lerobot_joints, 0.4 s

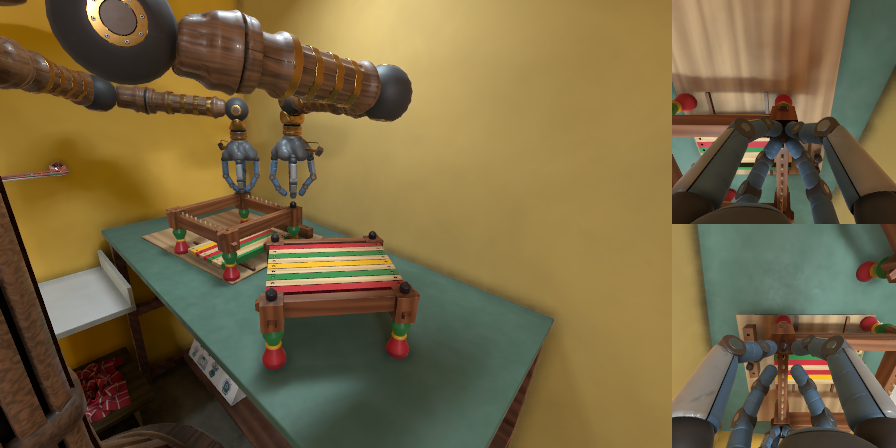R joints 33 83 -93 97 82 -87 -60, 690 -89 218, 0 0 -100, -58 82 1, 36, tips 0 -28 179, 28 0 178, 0 28 179, -28 0 178. L joints 37 79 -94 89 79 -86 -93, 743 172 178, 0 0 -100, 82 57 0, 15, tips 0 16 178, 17 0 178, 0 -18 178, -17 0 178. Torso joints 387. Base. Camera -201 -662 517, 85 39 -37, 43 -90 3
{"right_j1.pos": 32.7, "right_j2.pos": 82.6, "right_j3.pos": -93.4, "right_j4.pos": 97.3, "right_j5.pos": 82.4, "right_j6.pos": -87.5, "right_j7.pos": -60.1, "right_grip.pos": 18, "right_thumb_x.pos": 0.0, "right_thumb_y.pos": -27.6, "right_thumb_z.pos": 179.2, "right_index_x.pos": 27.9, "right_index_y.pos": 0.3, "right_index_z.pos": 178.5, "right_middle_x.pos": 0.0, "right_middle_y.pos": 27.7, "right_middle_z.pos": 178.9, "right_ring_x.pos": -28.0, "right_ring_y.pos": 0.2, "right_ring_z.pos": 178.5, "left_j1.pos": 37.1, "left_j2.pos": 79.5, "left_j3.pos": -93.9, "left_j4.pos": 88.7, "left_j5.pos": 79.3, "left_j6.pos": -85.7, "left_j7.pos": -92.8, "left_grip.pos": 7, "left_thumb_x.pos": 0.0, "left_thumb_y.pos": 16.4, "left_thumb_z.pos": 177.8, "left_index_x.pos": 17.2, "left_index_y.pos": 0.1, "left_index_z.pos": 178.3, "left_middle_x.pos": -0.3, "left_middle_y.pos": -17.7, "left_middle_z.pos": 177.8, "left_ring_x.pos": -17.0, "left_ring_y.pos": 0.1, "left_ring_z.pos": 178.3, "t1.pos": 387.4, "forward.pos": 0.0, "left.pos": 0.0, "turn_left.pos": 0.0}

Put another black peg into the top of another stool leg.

{"right_j1.pos": 31.6, "right_j2.pos": 82.6, "right_j3.pos": -93.5, "right_j4.pos": 95.3, "right_j5.pos": 82.5, "right_j6.pos": -87.1, "right_j7.pos": -61.0, "right_grip.pos": 18, "right_thumb_x.pos": 0.0, "right_thumb_y.pos": -27.6, "right_thumb_z.pos": 179.2, "right_index_x.pos": 28.1, "right_index_y.pos": 0.3, "right_index_z.pos": 178.5, "right_middle_x.pos": 0.0, "right_middle_y.pos": 27.5, "right_middle_z.pos": 178.9, "right_ring_x.pos": -28.0, "right_ring_y.pos": 0.2, "right_ring_z.pos": 178.5, "left_j1.pos": 37.0, "left_j2.pos": 79.2, "left_j3.pos": -94.1, "left_j4.pos": 88.4, "left_j5.pos": 79.2, "left_j6.pos": -85.6, "left_j7.pos": -93.0, "left_grip.pos": 0, "left_thumb_x.pos": 0.0, "left_thumb_y.pos": 10.9, "left_thumb_z.pos": 174.3, "left_index_x.pos": 7.2, "left_index_y.pos": 0.1, "left_index_z.pos": 172.7, "left_middle_x.pos": -0.3, "left_middle_y.pos": -8.2, "left_middle_z.pos": 172.7, "left_ring_x.pos": -7.0, "left_ring_y.pos": 0.1, "left_ring_z.pos": 172.8, "t1.pos": 387.2, "forward.pos": 0.0, "left.pos": 0.0, "turn_left.pos": 0.0}
